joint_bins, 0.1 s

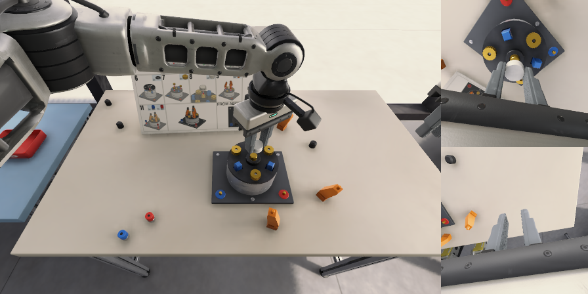R joints 94 80 -91 99 -89 93 18, 399 -437 192, -1 0 -100, 1 -100 0, 22. L joints 92 -1 -98 82 93 -82 -67, 404 -83 142, 0 0 -100, -50 87 0, 29. Torso joints 479. Base. Head 0 52. Camera 116 0 495, 62 0 -78, 0 -100 0

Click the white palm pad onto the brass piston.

128 128 128 128 128 128 128 51 127 129 127 128 127 129 128 0 128 128 128 128 128 128
